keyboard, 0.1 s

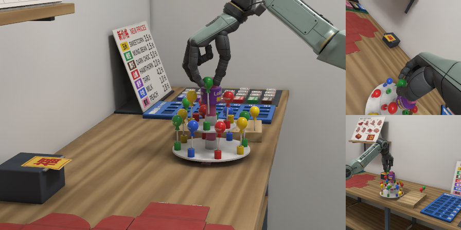R 84 257 1411, 1 100 0, -100 1 -6, 20, tips 19 37 149, 30 76 150, 8 76 149, -14 52 67. Base. Camera 1324, 0 24 97, 100 2 0

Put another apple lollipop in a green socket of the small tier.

> f3 x15
